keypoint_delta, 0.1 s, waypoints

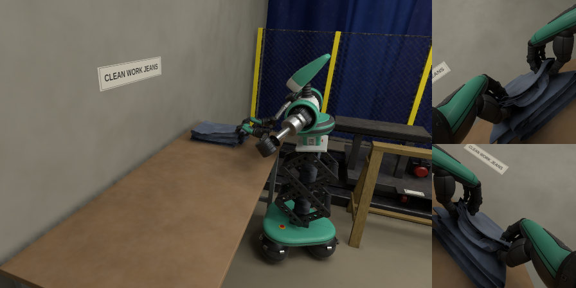R 243 738 2085, -74 67 4, -67 -74 -3, 17, tips 14 30 124, 21 61 125, 4 62 125, -13 61 122, -28 63 109. L 199 735 1960, -59 67 45, 49 74 -45, 20, tips 14 -28 124, 20 -63 125, 4 -64 125, -12 -63 122, -28 -65 109. Base. Camera 1620, 1 39 92, 100 -4 0

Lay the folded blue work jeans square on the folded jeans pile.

R501498500510512499490490498t500492500i500507499m500506501r500506500l500506500 L501498500505505496498496502t501502500i500495499m500495499r500496500l500495500 B501500500
